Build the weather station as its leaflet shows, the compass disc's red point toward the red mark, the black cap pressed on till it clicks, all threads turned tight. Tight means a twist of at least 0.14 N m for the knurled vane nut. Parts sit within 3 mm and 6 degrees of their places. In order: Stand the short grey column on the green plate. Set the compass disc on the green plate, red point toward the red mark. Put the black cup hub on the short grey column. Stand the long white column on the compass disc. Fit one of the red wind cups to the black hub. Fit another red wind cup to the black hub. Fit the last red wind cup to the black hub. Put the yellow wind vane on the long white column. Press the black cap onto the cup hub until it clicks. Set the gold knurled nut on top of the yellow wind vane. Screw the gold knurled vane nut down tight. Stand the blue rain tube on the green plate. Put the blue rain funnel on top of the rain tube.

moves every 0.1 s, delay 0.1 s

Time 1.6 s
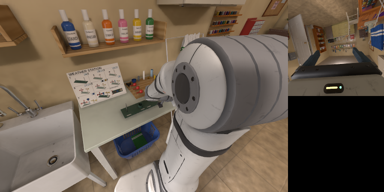C540 R562593357595527516485493599110e519517277

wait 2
R499503498502502503500
R498508496505505508500
R496512494509507513500
R492516492512510517500
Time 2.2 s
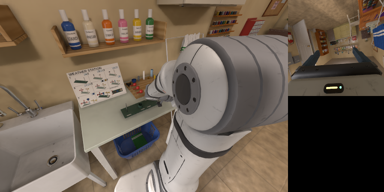C540 R561595356593534513491486599110e519517276

R486519491515513522500
R480521494518516526500
R474520497520519528500
R467518501522521530500
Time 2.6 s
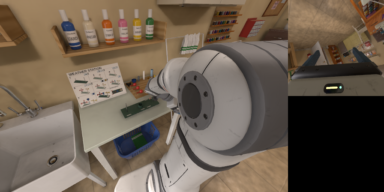C540 R554604353579561507520464591110e520517272

R461513507524522532500
R457506512524523533500
R455499517524524533500
R455492521523524532500
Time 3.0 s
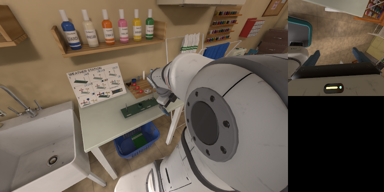C540 R537608356545588512567457561110e520517266

R458485522521522531500
R463479522519520528500
R469478521515518525500
R475479518512515521500
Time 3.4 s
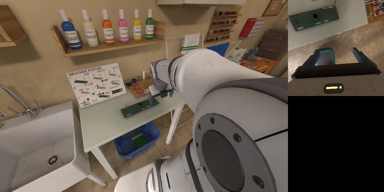C540 R520601366512594531595481523110e521518259

R482482514510511516500
R488486509507507510500
R494493504503503505500
hold
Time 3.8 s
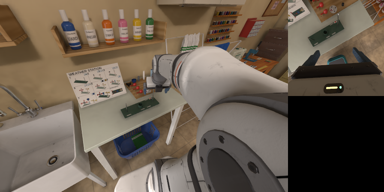C540 R512594371497591542600500507110e521519256

hold
R501500500500500500500
hold
hold
hold
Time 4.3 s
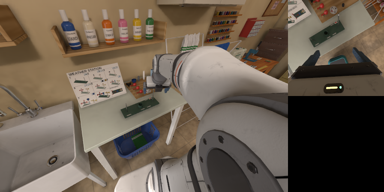C540 R513594371497591542600500507110e521519256

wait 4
B500500499
B500500494
B500500486
B500500474
B501500463
B501500454
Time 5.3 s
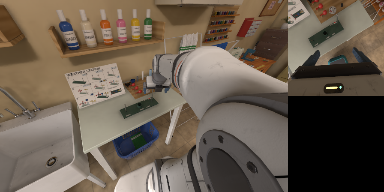C540 R513594371497591542600500507110e521519256

B500500444
R501500500 B500500435
B501500425
B501501415
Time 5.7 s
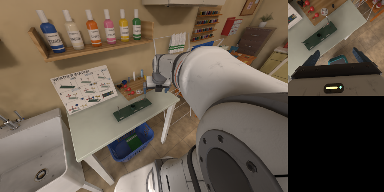C540 R513594371497591542600500507110e521519256

B500502408
R500499497 B502500401
R502500501500501500500 B503500393
B500503390
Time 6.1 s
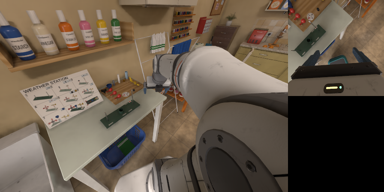C540 R513594371497590542600500507110e521519257

B500503387
B503498389
B501501388
B500504387
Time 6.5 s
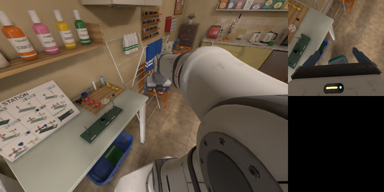C540 R513594371497591542600500506110e520519255

B504499392
B503499391
B500504396
B502500400
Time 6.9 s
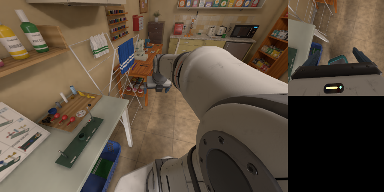C540 R513595370497591541600500506110e519519253

B503497404
B499502410
B501501414
R498499498 B503496423
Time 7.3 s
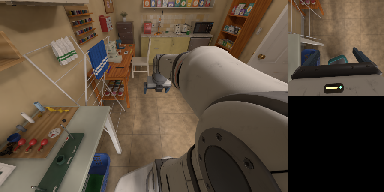C540 R513595371497591542600500506110e520519255

B501499426
B500501430
B502498440
B501498447
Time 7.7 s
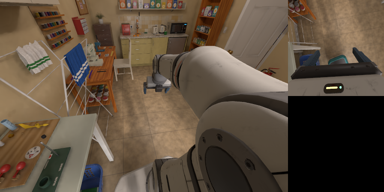C540 R513594372498590543600500506110e522519258

B500500455
R497497494 B502498463
B501498472
hold
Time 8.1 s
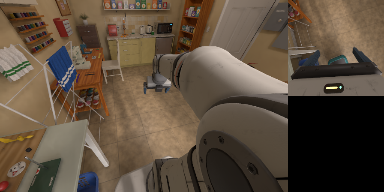C540 R513594371498590543600500506110e521519256

R498498496 B501499492
R499499499500499500500 B503499502
B504499512
B505499524
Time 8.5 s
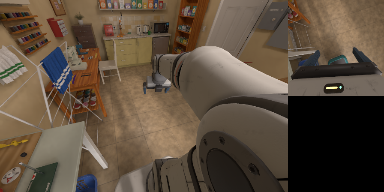C540 R512594371497591542600500507110e520519256

B507499538
R499500500 B509500550
B511499560
B512499570
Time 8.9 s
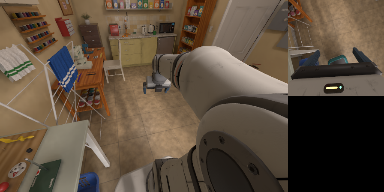C540 R512594371497591542600500507110e521519256

B514500580
B515500589
R499501501 B515499598
B517501606
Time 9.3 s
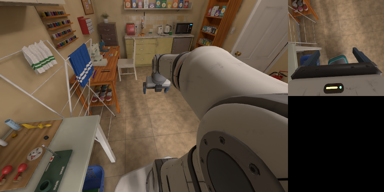C540 R512594371497591542600500507110e521519256

R498500500 B519502612
B517499613
B519501619
R501499499 B523506619
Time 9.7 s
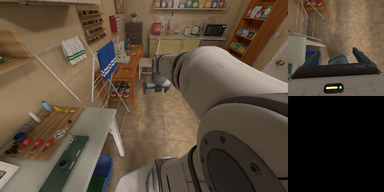C540 R512594371497591542600500507110e521519255

B520501614
B519499617
B522505616
B520503614
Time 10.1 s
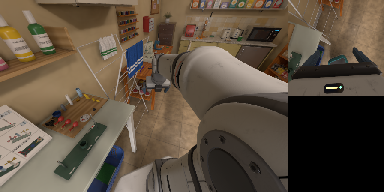C540 R511594371496591542600501507110e517519257

B517499611
B520504608
B522507603
B519500594
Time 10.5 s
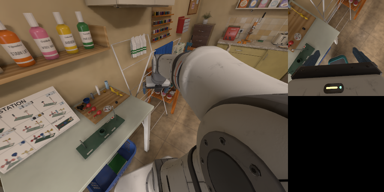C540 R511594371496591542600501508110e518519256

B519501598
B519505594
B514501586
B512500583
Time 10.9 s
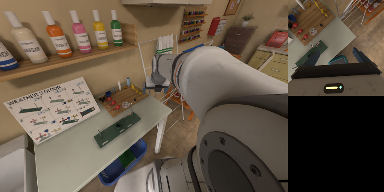C540 R513594371498591542600499507110e523519255

B514506570
B512504563
R502500501 B510501555
B510503549
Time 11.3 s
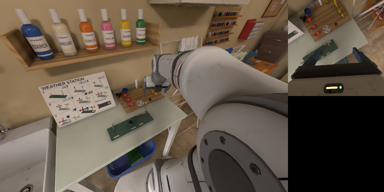C540 R512594371497591542600500507110e521519256

B507504541
B504502532
B502503524
R500500499
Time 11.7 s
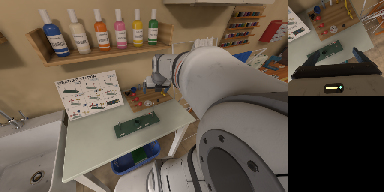C540 R512594371497591542600500507110e521519256

R499501501
hold
hold
hold
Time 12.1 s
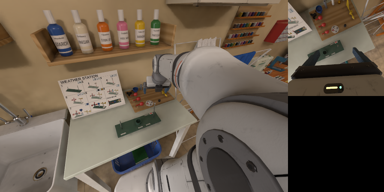C540 R512594371497591542600500507110e520519256

hold
hold
hold
hold
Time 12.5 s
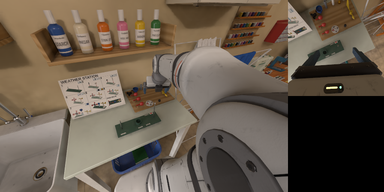C540 R513594371497591542600500507110e521519256

R500500500
B500500500
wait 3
R498504508
R496510518500500500460
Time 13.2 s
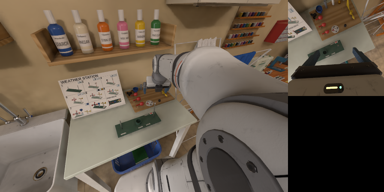C540 R512594371497591542600500507110e521519256

R493518531500499500460
R491523540500499500460
R489527547501499500460
R488528552501499500460
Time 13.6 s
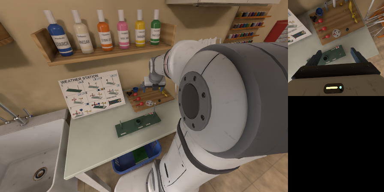C540 R509603386497591542600500508092e520517271

R488528553501498500460
R487528554501498500460
R487527554
R487527554501498500500
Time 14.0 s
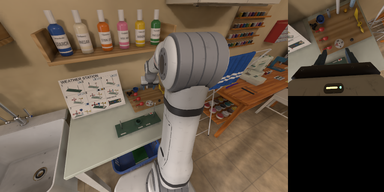C540 R504615409496591542599500510056e517519298

R487526554502498500500
R487525555502498501500
R487524555
R487524555501499500500
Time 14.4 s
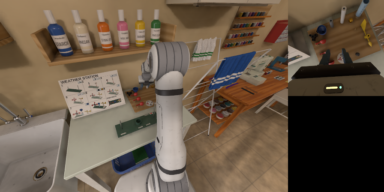C540 R497628435494590543599500513039e512532328

R487524555501498500500
R487524553
R489522547502499500500
R490520539
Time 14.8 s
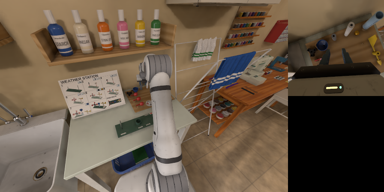C540 R492639457494590543599500515039e509548347

R493515527
R496511516
R499504507
R500500502
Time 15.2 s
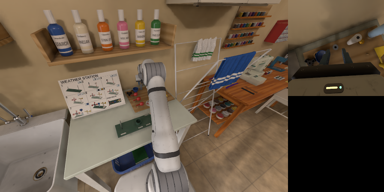C540 R490644465494590544599500515039e507556354

hold
hold
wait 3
R499508503500499500500
R498517506
